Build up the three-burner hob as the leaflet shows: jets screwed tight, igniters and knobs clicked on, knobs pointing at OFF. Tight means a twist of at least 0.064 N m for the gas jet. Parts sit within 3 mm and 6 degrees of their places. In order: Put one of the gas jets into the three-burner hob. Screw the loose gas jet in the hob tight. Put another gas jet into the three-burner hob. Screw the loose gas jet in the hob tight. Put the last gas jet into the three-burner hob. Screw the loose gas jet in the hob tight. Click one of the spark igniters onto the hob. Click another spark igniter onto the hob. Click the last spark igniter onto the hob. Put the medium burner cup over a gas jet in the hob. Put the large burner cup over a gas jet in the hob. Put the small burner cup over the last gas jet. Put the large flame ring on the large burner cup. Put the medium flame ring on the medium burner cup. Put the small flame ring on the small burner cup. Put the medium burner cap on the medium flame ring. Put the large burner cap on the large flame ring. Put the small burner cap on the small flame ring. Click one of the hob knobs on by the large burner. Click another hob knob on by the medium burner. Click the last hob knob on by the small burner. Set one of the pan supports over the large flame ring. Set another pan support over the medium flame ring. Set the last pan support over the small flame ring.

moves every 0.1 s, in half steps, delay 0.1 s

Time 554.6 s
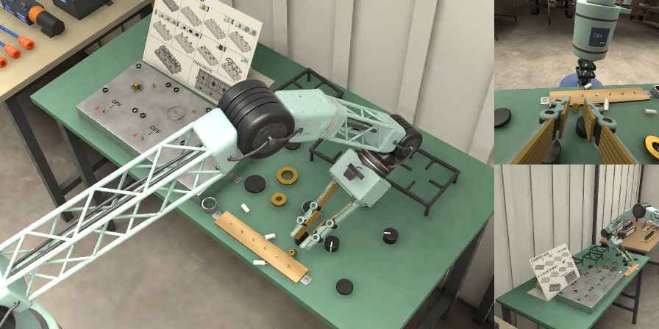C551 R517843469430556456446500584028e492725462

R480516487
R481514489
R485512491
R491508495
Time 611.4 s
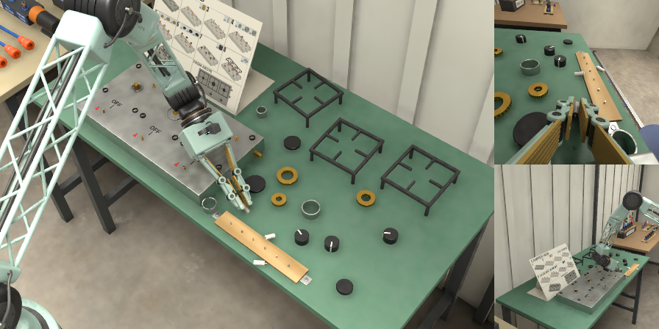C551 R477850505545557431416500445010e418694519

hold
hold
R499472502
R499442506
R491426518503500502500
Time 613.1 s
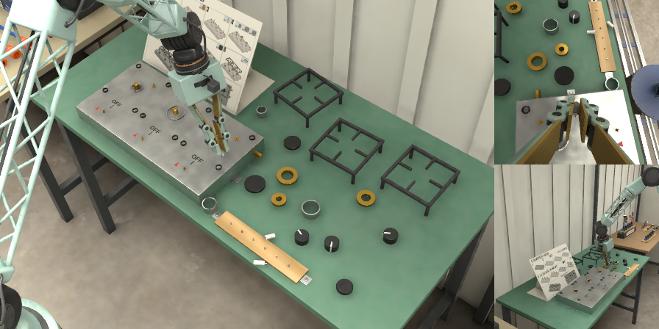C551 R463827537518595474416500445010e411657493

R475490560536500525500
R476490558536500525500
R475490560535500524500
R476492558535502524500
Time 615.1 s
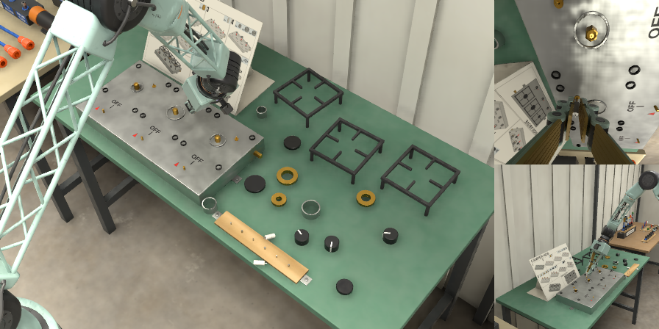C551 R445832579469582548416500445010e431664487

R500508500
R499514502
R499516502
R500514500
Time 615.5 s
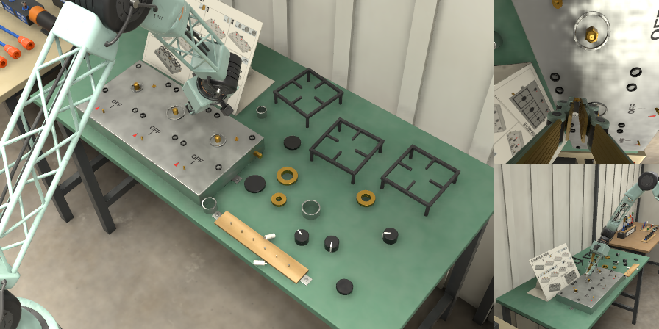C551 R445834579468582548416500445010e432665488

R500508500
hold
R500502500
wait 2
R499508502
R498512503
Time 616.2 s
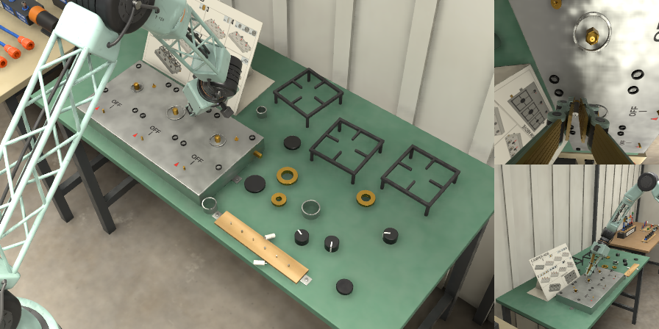C551 R445835579468582548416500445010e432667489

R498518503498500499500
R497522505
R497522505
R497520505
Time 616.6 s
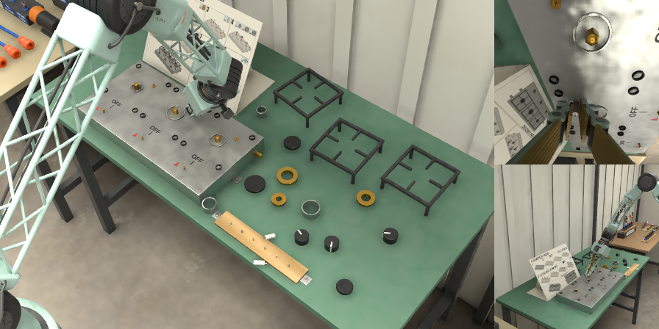C551 R445836579468581549416500445010e433667489

R499510502
R500500500
R500498500
R500498500
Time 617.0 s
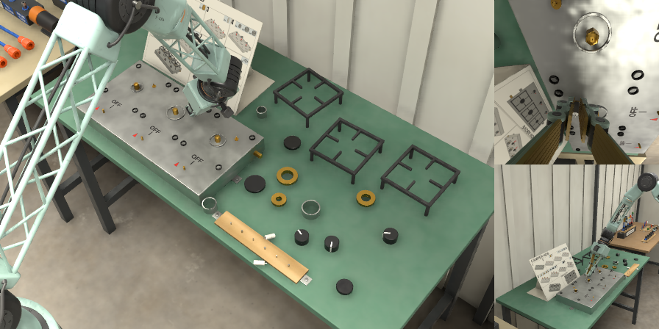C551 R445835579468582547416500445010e432667489

hold
hold
R500498500500500500514
hold
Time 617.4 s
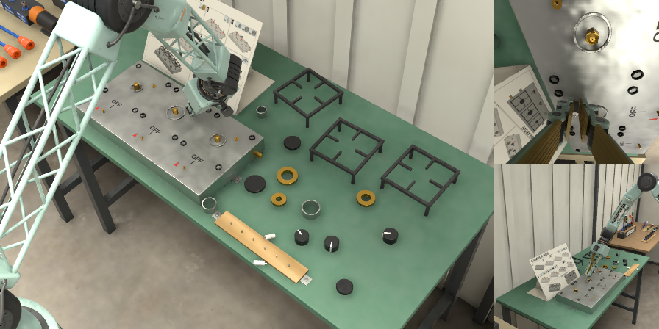C551 R445835579468582547417499445010e432667489

hold
hold
R500494500
R501470498
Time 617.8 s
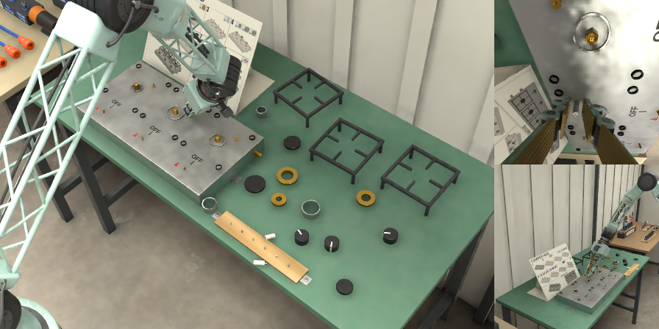C551 R445835579469582548416500445024e432666489

R503446495498498499497
R510442480494492494500
R516460466489486491500
R523480455484480488500
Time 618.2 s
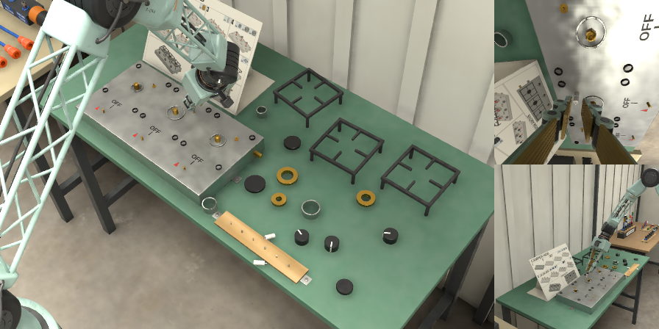C551 R446825576470584545418501442021e429660484

R526498450481476486500
R526508450478474482500
R523510451478474479500
R522510453476474478500
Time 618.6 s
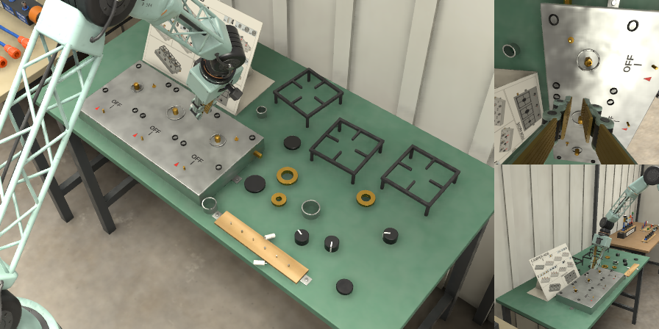C551 R452824566473592529430502429021e427657482

R524510454477474476500
R523510455475474475500
R521508454475476475500
R523510455475476475500
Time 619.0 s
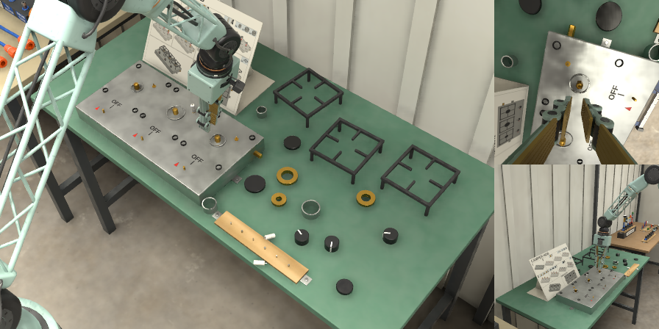C551 R456826556485598511444500417021e423655483

R523508455475474475500
R522508457476474474500
R522508457476476474500
R522508457478476475500
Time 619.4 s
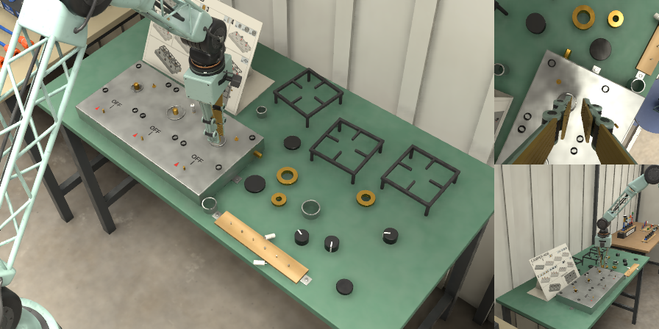C551 R462827546501600494460495409021e418654486

R522508457478474475500
R521508454478474475500
R522506457478474475500
R522508457478472475500
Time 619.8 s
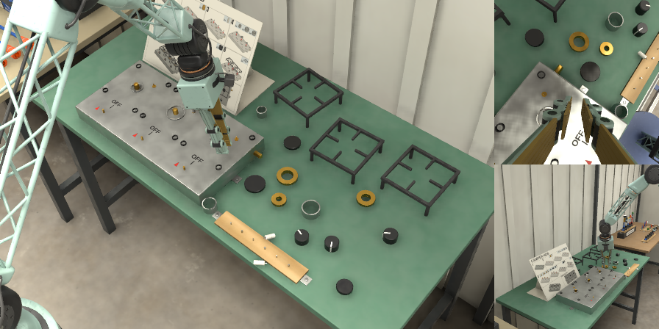C551 R466829537519597483476487404021e413654488

R522506457480472476500
R520506456480472476500
R523508455480472479500
R521508454482470480500
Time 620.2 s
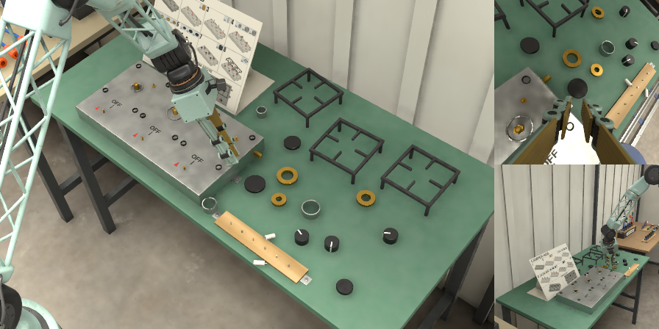C551 R471830528539589476493477403021e409655491

R525508452482468480500
R524508449484468481500
R525510447484468483500
R527510444487466487500
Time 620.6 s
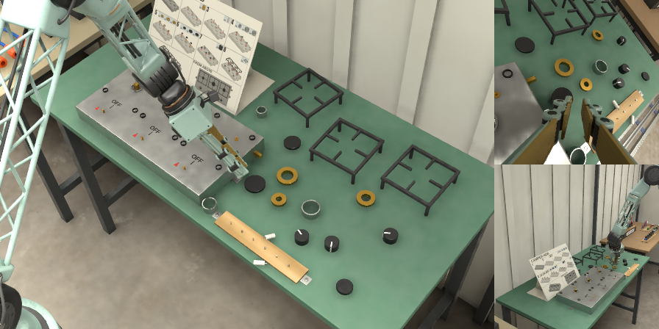C551 R477831518555580478512466407021e408655493

R529510441488466488500
R530510439494468491500
R528510440496470495500
R529510438498472499500
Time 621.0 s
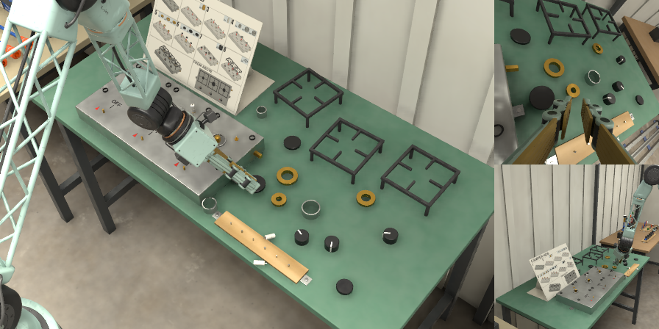C551 R483833505565575489532460414021e412655490

R530510439503474502500
R530510439507476504500
R528516440510480506500
R524524442512484507500
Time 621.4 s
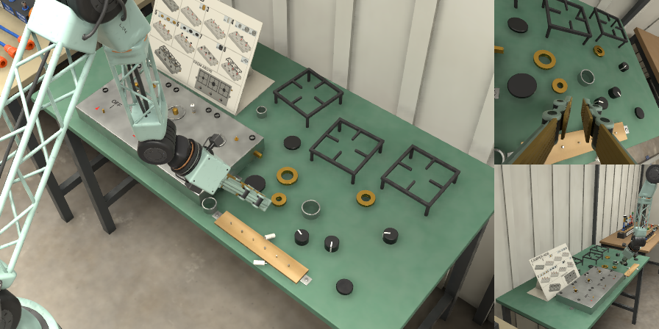C551 R490835492565576503548463421021e425654480

R520528444512486507500
R511536455509492505500
R503538469
R499526486
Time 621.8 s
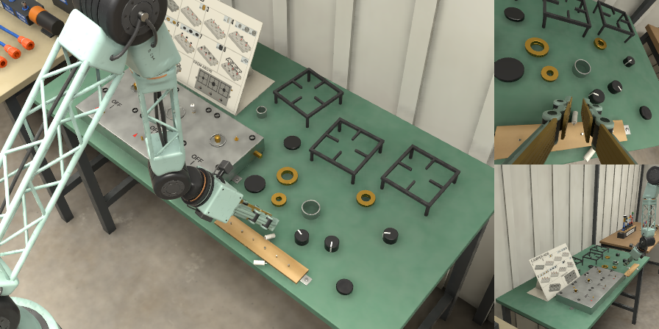C551 R493842481560578514556471422021e440657469

R499508494
R498500499
hold
R501502498
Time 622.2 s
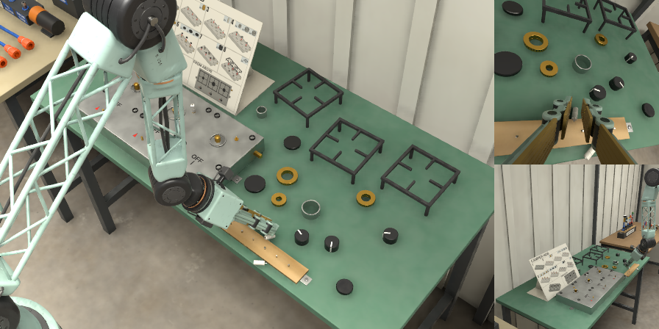C551 R493844480561578514556471422021e444660470

R498510496500502500500
R495518492500506500500
R496520491
R498516492
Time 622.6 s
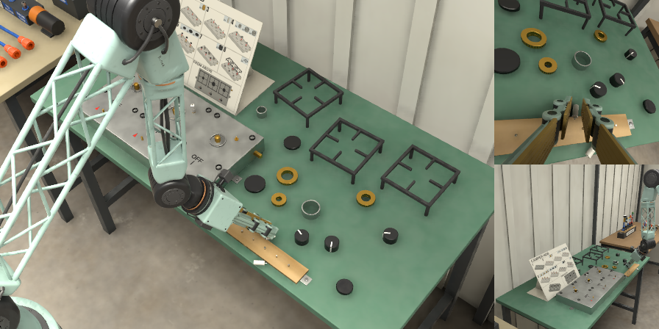C551 R492847479561578512554471421021e445662471

R499510494
hold
hold
R502500501500500500479
hold
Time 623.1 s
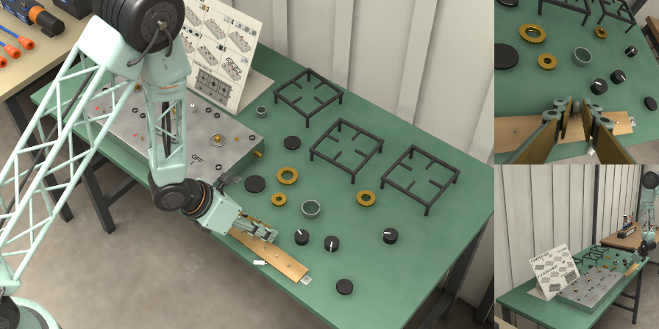C551 R492848478561578512553471421021e447664473

R500500500
hold
hold
hold
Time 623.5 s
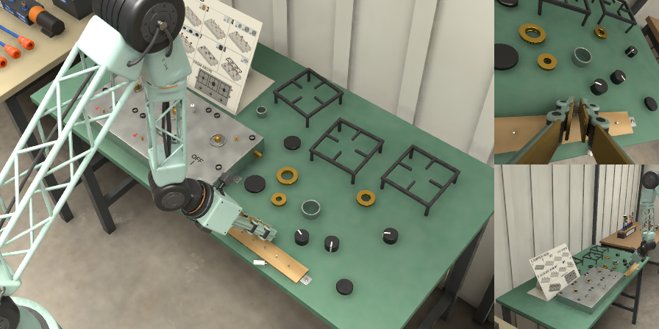C551 R492848478561578512553471421011e447664473

hold
hold
R503474514
R503448530
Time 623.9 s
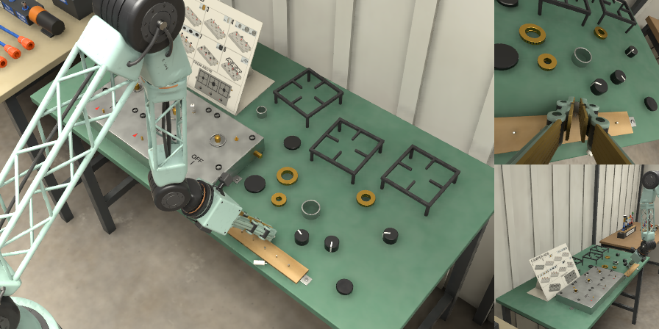C551 R492848478561578512553471421010e447664473

R495432551500502504500
R487434567498502508500
R476450577496504514500
R466466575497504520500
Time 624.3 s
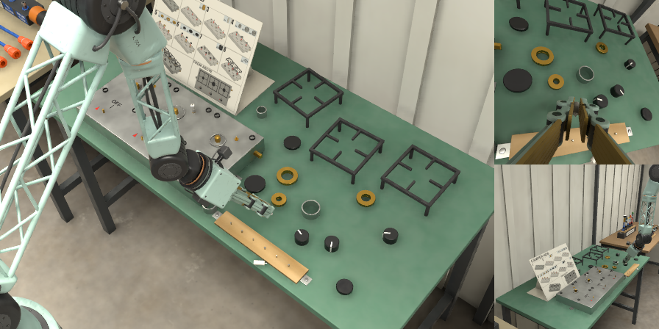C551 R491835490558580510553472420010e433651469

R464482570497504520500
R467490557500502516500
R472496549501502514500
R477498545501502514500
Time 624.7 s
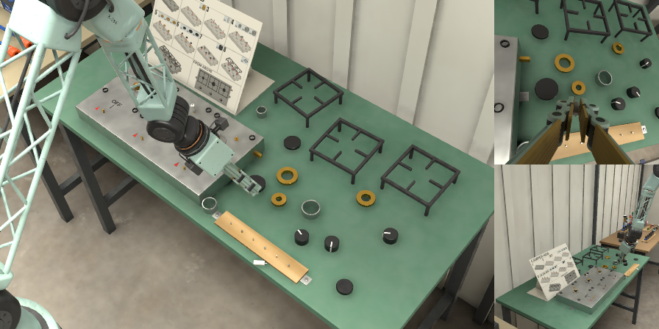C551 R483831504548587506554476419010e421645471

R476496544499502513500
R476496539500502512500
R476496539500502512500
R477496538500502512500
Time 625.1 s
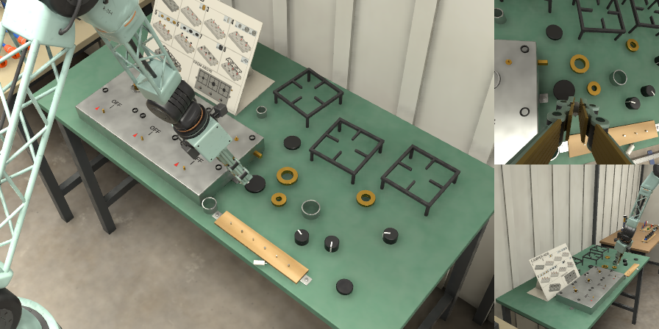C551 R478830513541591505554480418010e417644473

R477498538498502511500
R479498539498502511500
R476498539499504513500
R475498541499504513500
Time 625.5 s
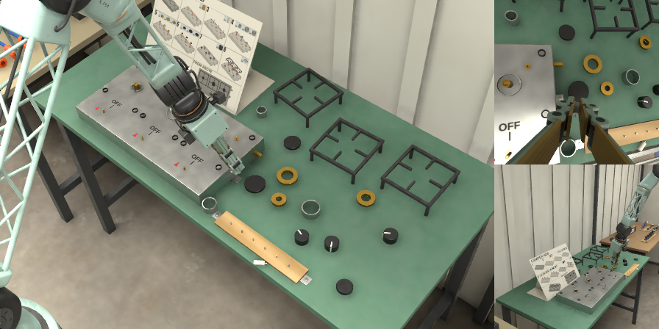C551 R473829521534594502554483418010e414644475

R475498541500502512500
R474498543499502513500
R469498551498504515500
R461496563497504520500
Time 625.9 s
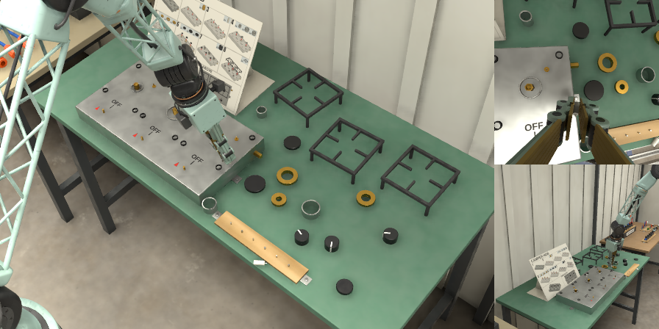C551 R467829530525597500553486416010e413646479

R456494572496506521500
R450494582495506523500
R443494589496506526500
R443494594495506527500
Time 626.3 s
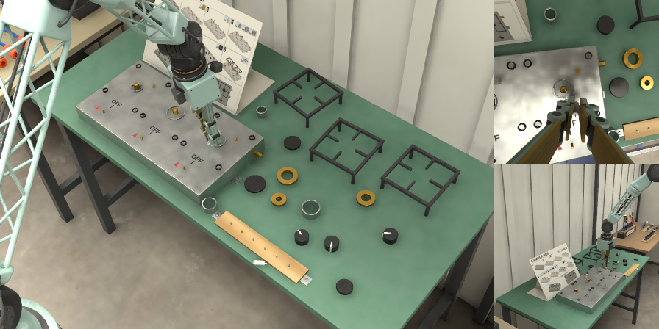C551 R457827547510599494551490415010e411651486

R443494594497508528500
R444496592497508528500
R444496592497508528500
R445496593495508527500
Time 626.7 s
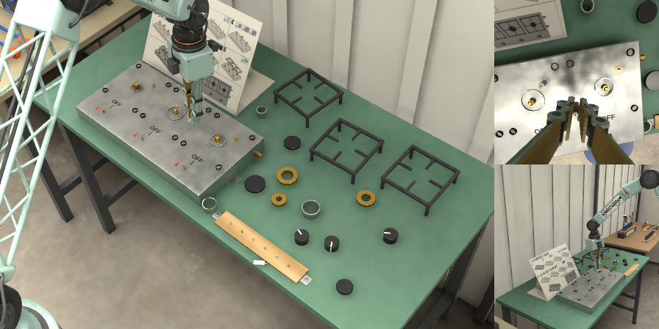C551 R444826567491599489548494412010e411661497

R446494591495508527500
R444494592495508527500
R444496592495508527500
R445496590492510528500
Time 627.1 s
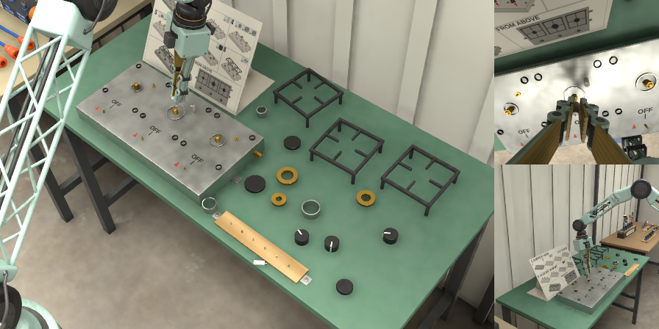C551 R432824587473595484544498410010e412676510

R446496589492510528500
R446498591492510528500
R451506585493508526500
R459524567495506523500
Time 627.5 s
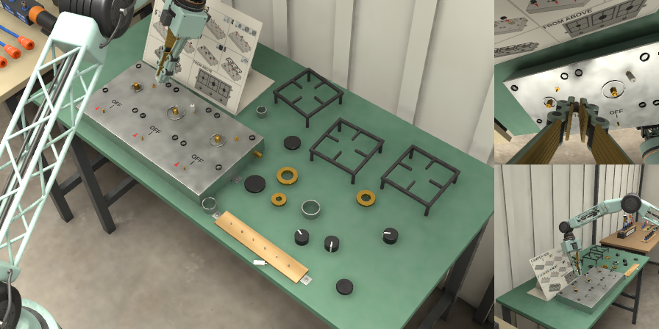C551 R420822607456587479540498408010e413698523

R472540546497506517500
R488548523
R499542506
R501522498502504501500
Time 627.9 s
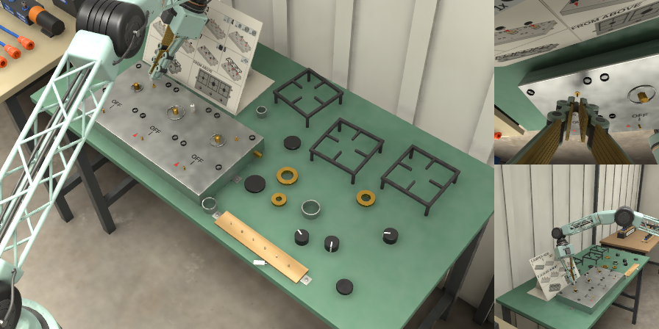C551 R414830615447582478538499408010e415720532

hold
hold
hold
R503510499499500497500
